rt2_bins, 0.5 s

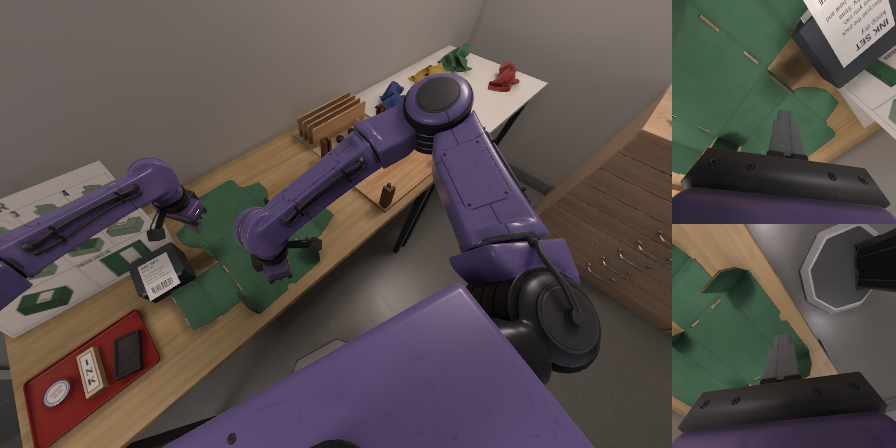R 366 -13 126, 3 0 -100, -99 14 -3, 0. L 594 152 130, 11 4 -99, 67 74 10, 0. Base. Camera 112 -31 694, 48 -24 -84, -45 -89 0

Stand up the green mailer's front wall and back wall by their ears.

0 101 158 111 127 120 199 255 142 129 108 139 126 57 255 128 128 128
